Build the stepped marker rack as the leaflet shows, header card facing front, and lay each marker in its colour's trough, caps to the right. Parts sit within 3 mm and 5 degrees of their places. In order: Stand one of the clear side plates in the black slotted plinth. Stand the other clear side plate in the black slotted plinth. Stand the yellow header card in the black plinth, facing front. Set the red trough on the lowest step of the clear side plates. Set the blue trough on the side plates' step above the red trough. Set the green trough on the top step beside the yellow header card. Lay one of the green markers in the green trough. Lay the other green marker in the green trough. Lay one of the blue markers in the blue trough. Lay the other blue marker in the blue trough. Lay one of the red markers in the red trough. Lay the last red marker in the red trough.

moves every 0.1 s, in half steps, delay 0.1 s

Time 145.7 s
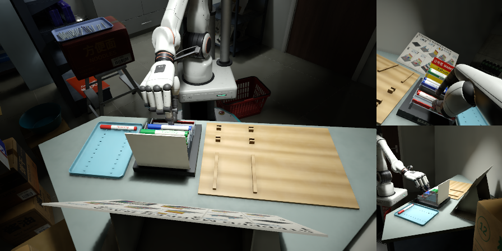C543 R476627395507588453479456413004t521548676i522585678m509561603r486555589l470556582e509534536

R495472514m500500502l500500502
R489452524r500500503
R473456523504498498500
R457474516512498498500r500501502
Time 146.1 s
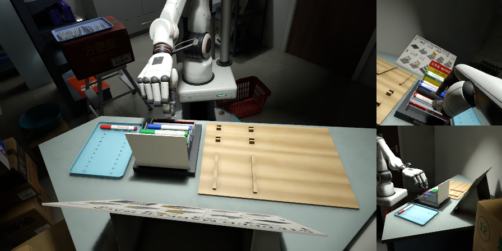C543 R474620399507588453479455413004t521548676i522585678m509562605r486556592l470556584e512536541

R436486510518496497500
R416492507522496497500
R400500508526496497500
R390506508532494495500
